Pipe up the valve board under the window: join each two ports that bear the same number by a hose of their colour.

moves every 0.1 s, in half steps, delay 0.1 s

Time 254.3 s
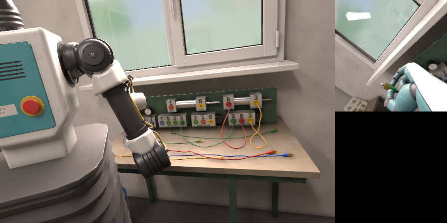C516 R426537497409498541541495591000t518536606i518556608m507545563r490542556l478542551e476573383

R496500500
R496502502
hold
hold
hold
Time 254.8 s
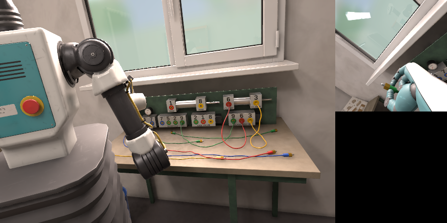C516 R426538497409498541541495591000t518536606i518556608m507545563r490542556l478542551e476573383

B501501500
B505508500
B512519500
B519531500
B526541500
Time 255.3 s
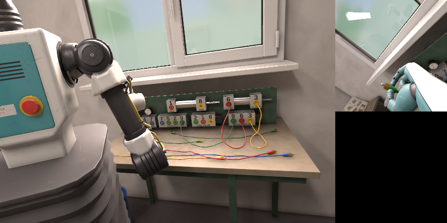C516 R424538498409497541541495591000t518536606i518556608m507545563r490542556l478542551e471573384

B531550501
B533554501
B533554500
B532551500
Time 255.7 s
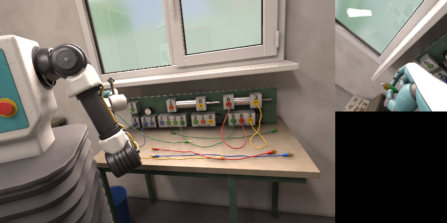C516 R400538506409498541541495591000t518536606i518556608m507545563r490542556l478542551e449574392

B529546500
B524538500
B518529500
B510517501
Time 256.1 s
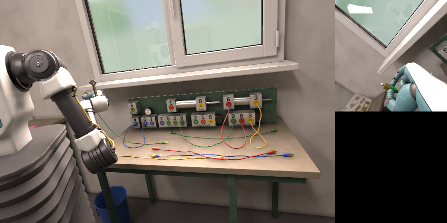C516 R379538513409498541541495591000t518536606i518556608m507545563r490542556l478542551e429573399

hold
hold
hold
hold
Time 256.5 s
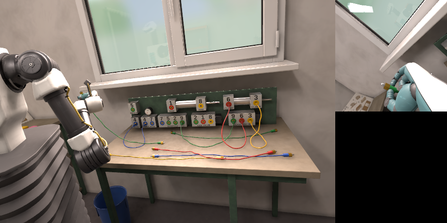C516 R373538514409498541541495591000t518536606i518556608m507545563r490542556l478542551e424573400

hold
hold
hold
hold
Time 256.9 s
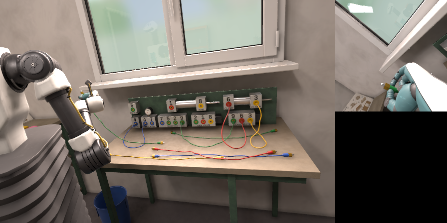C516 R373538514409498541541495591000t518536606i518556608m507545563r490542556l478542551e423573400

hold
R502510506495504488500
R507522514489512473500
R521536523482520459500
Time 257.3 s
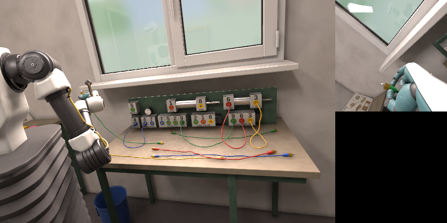C516 R373539515409500541541495591000t518536606i518556608m507545563r490542556l478542551e423573401

R535544530476526453500
R551550532472532451500
R561552533470536455500
R569552533468540461500
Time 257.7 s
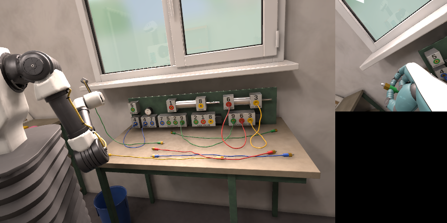C516 R381548520421532553554494584000t518536606i518556608m507545563r490542556l478542551e419575405

R573552533466544464500
R577552535465548468500
R575552535465552472500
R571552535467554477500
